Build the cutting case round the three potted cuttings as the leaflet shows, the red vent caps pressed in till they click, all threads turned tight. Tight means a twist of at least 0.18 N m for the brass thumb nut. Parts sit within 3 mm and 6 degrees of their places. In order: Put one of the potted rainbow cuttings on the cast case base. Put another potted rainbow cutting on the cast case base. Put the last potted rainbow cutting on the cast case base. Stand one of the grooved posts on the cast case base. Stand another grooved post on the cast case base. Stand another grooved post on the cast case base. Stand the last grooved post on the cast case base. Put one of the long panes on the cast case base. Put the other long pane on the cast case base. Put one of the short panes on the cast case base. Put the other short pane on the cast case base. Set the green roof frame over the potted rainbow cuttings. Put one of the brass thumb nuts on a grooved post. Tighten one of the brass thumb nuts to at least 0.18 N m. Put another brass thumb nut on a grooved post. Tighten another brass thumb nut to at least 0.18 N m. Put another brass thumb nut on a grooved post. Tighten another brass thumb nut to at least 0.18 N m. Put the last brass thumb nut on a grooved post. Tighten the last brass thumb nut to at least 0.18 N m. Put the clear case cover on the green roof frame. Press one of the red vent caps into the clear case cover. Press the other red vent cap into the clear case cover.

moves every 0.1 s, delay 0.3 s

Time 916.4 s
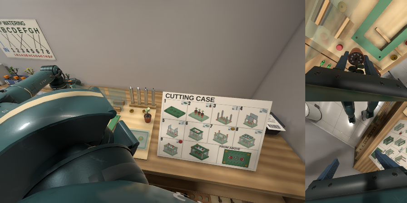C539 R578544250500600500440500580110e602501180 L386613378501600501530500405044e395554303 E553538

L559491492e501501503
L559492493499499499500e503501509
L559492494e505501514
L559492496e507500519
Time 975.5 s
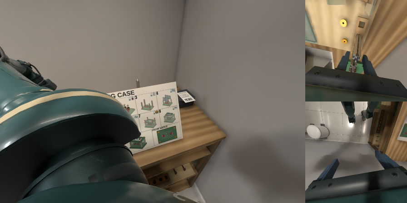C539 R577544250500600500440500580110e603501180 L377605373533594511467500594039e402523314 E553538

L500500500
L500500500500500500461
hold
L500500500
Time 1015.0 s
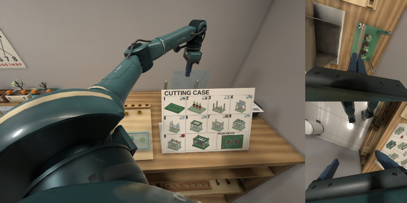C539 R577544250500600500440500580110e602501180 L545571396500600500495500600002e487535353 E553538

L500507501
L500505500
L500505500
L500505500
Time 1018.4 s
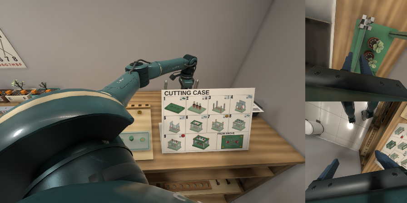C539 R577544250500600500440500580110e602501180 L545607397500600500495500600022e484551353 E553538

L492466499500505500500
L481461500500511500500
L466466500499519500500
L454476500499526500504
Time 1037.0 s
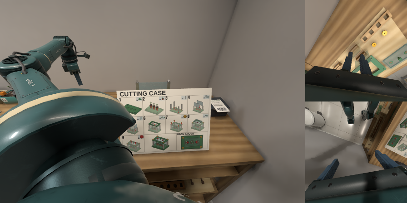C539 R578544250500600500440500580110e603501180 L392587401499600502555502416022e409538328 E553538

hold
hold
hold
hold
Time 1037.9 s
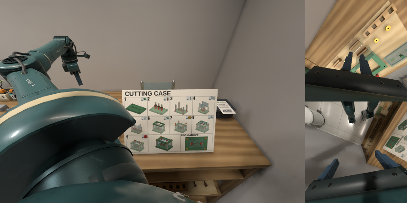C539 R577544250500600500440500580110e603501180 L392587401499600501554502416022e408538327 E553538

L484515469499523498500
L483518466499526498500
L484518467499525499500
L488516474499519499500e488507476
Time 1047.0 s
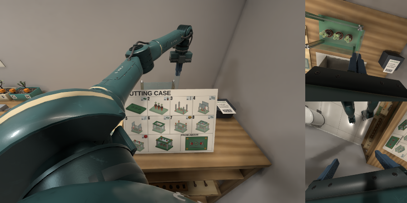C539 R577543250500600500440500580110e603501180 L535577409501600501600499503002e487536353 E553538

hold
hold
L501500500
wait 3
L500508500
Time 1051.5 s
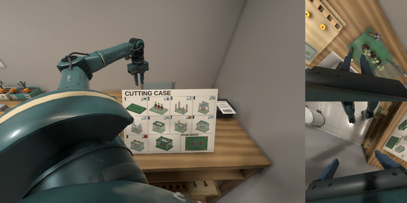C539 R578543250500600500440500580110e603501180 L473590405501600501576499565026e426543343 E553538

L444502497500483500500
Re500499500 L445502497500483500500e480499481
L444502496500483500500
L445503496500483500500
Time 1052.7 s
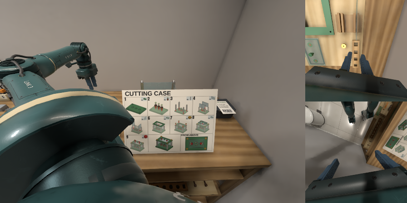C539 R577544250500600500440500580110e603502180 L404595400501600500512499599026e406540325 E553538

L488507499
L496503500500498500500
hold
L501500501500500500500
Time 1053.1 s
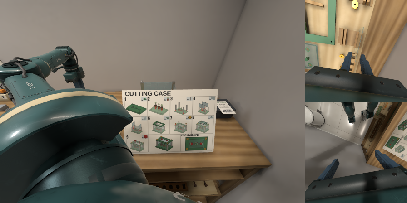C539 R577544250500600500440500580110e603502180 L390599399501600501497499600026e406541325 E553538

hold
hold
L500507500
L500515500
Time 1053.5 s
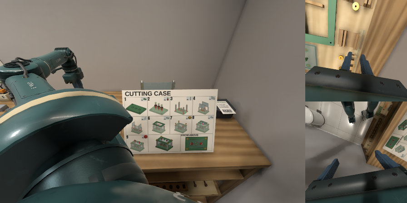C539 R577544250500600500440500580110e603502180 L390600399501600501496499600026e407541326 E553538

L500520501
L500521501
L500518500
L499513500
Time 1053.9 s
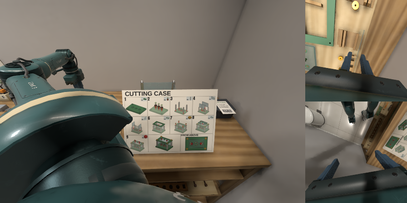C539 R577544250500600500440500580110e603502180 L390603399501600501496499600026e407542326 E553538

hold
L500502500
hold
L500500500500500500474
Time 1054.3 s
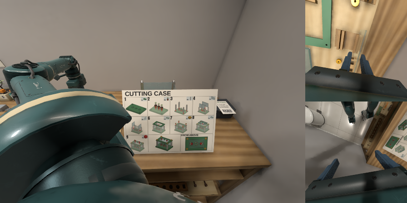C539 R577544250500600500440500580110e603502180 L389610399501600501496499600026e408543327 E553538

hold
L500500500
hold
hold
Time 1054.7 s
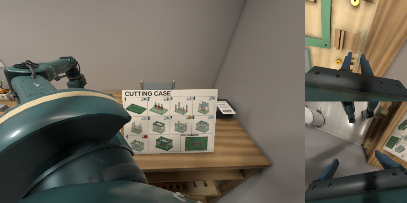C539 R577544250500600500440500580110e603502180 L390610399501600501496499600018e408543327 E553538

hold
hold
hold
L500495500
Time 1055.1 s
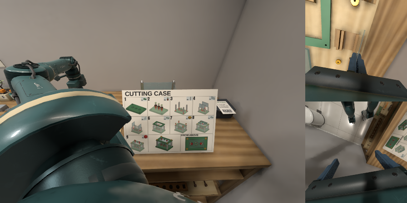C539 R577544250500600500440500580110e603502180 L390610399501600501496499600002e408543327 E553538

L500490500
L500485500
L500483499
L500484499
L500487500e498502498
L500492500e500502499
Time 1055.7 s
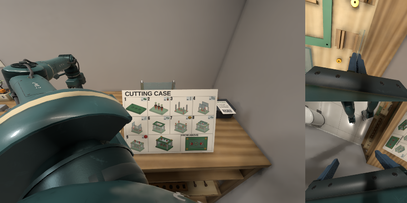C539 R577544250500600500440500580110e603502180 L390606399501600501496499600002e407541326 E553538

hold
hold
hold
L506492501500504500500
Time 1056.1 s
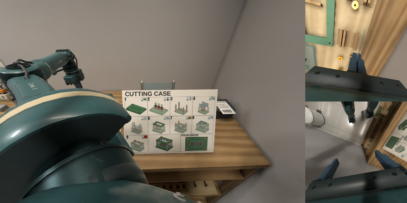C539 R578544250500600500440500580110e603502180 L389601399501600501496499600002e407542326 E553538

L515484502500508500500
L529478503500514501500
L541476504500519500500
L549476504500524500500
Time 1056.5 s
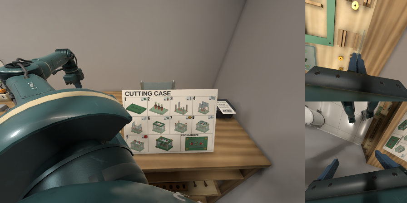C539 R577544250500600500440500580110e603501180 L391599399501600501500499600002e407541325 E553538

L551477504499525500500
L552479504499525500500e508502511
L552480505500526500500
L553480505500526499500
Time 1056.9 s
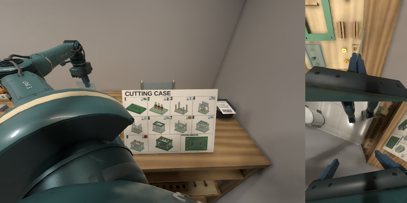C539 R577544250500600500440500580110e603501180 L408589401500600501529499596002e407538326 E553538

L553481505499526500500
L553482505499526500500
L554482505500526500500
L554482505500526499500
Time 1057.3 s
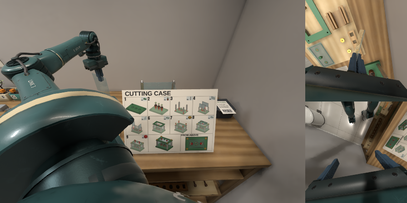C539 R577544250500600500440500580110e603501180 L429580402500600501561499579002e412539332 E553538

L554483505500526500500
L554484504500526500500
L554486504500526500500
L553489505500526499500
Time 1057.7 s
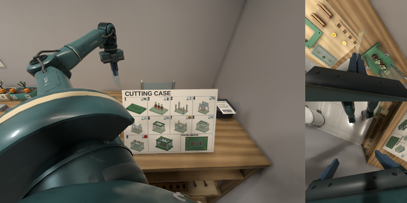C539 R577544250500600500440500580110e603501180 L451573405500600501586499551002e423541341 E553538

L549494505500525499500
L534503503500517500500e521500509
L518511501501509500500e508500503
L506510500e500501500
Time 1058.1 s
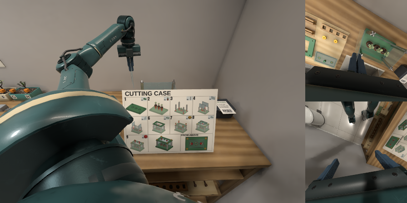C539 R577544250500600500440500580110e603501180 L473567407501600501599499515002e437542349 E553538

Le499501499
hold
hold
L499505500
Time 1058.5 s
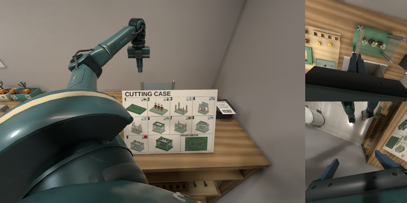C539 R578544250500600500440500580110e603502180 L481571407501600502600499503002e439543350 E553538

L499509500499500500500
L499511500
L500511501
L500509500500500501500
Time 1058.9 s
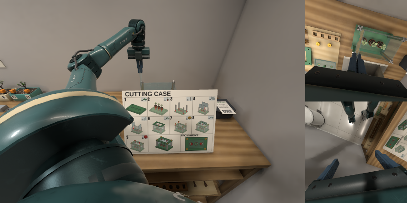C539 R577544250500600500440500580110e603502180 L480572407501600501600499503002e438543350 E553538

L500506500
L500505500
L500505500
L500503500
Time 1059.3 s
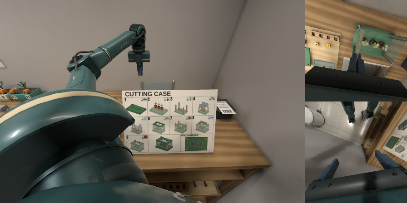C539 R577544250500600500440500580110e603502180 L480576407500600501600500503002e438544349 E553538

L500501500
hold
hold
L500508500
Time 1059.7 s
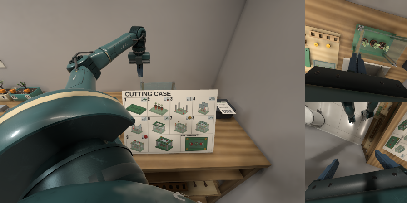C539 R577544250500600500440500580110e603502180 L480578407500600501600500503002e438544349 E553538

L500518500
L500525500
L500528500
L499529500
L499529500
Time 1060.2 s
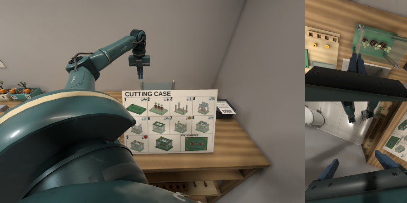C539 R577544250500600500440500580110e603502180 L481584407500600501600500503002e436545349 E553538

L500528500
L500528500
L500526500
L500523500
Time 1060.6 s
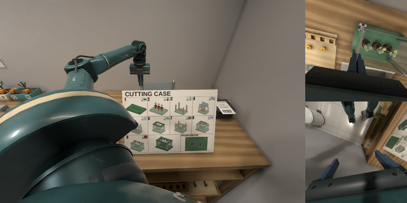C539 R577544250500600500440500580110e603502180 L481596407500600501600500503002e435547348 E553538

L500518500
L500513500
L500506500
L500502500
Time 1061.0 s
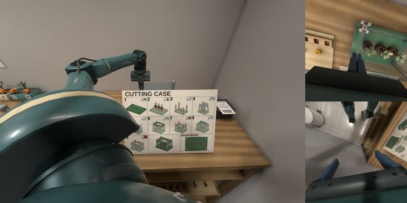C539 R577544250500600500440500580110e603502180 L481606408500600501600500503002e435549348 E553538

hold
hold
L500502500500500500520
hold
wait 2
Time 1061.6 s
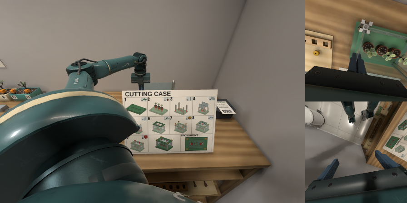C539 R577544250500600500440500580110e603502180 L481607408500600501600500503002e435549348 E553538

hold
hold
hold
hold
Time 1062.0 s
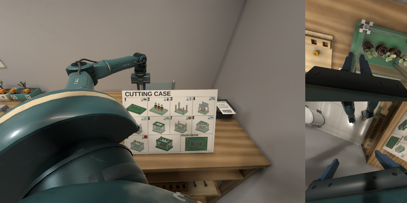C539 R577544250500600500440500580110e603502180 L481607408500600501600500503022e435549348 E553538

L500490500
L500480500
L500471500
L500468500
L500469500
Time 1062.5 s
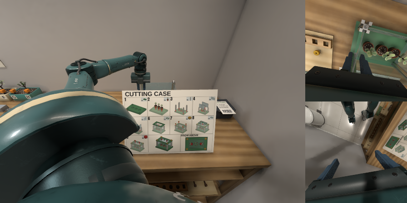C539 R577544250500600500440500580110e603502180 L481604407500600501600500503022e435548348 E553538

L500474500
L500485500
L500494500
L500500500
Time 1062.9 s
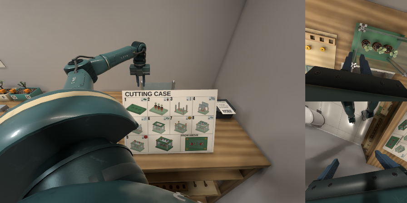C539 R577544250500600500440500580110e603502180 L481591407500600501600499503022e435546348 E553538

hold
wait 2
B498502505
B491507519
B483513537
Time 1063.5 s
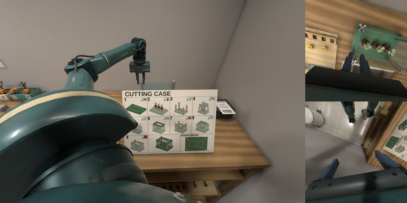C539 R577544250500600500440500580110e603502180 L481590407500600501600500503022e435546348 E553538

B477517547
B478517545
B486511530
B493506516
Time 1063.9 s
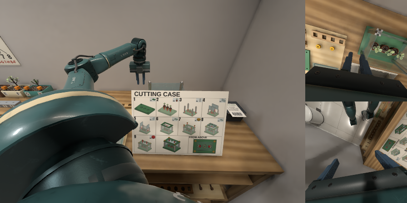C539 R577544250500600500440500580110e603502180 L480590407500600501600500503022e435546348 E553538

B493507517
B487514532
B482519546
B481520547
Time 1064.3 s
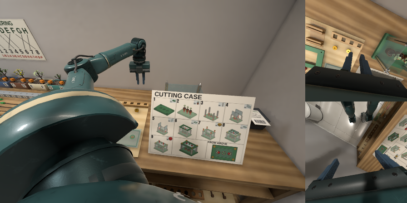C538 R577545250499600500440499580110e602502179 L480590407500600501600500503022e436546349 E553538

B486515534
hold
hold
hold
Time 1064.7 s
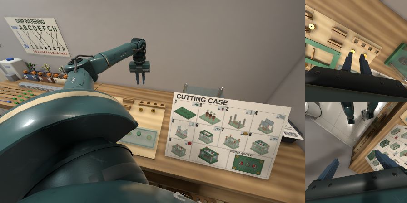C539 R578544250500600500440500580110e604502180 L481590407501600501600499503022e436546348 E553538

hold
hold
hold
hold
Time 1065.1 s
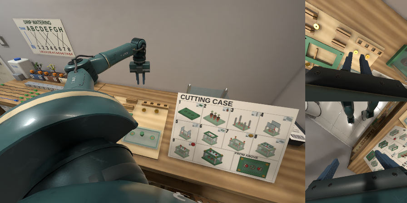C539 R577544250500600500440500580110e602502180 L481590407500600501600500503022e435546348 E553538

L494503494501507500521
L486507487502514499500
L478511479504522498500
L474513473504528497500
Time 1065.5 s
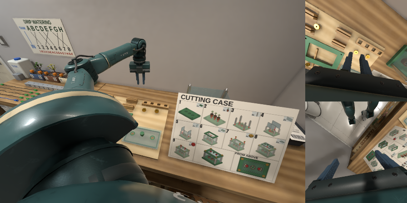C539 R577544250500600500440500580110e602502180 L480590407500600501600500500022e434546347 E553538

L471514469504532497500
L470514468504532496500
L470515468504532495500e466478463
L470515469503532495500e471483464
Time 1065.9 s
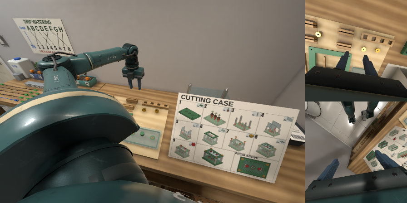C539 R577544250500600500440500580110e603502180 L468596395506600507591498458043e418538337 E553538

L471516468502533495500e475488465
L471516468502533495500
L471517467502533494500
L470517467501533494500
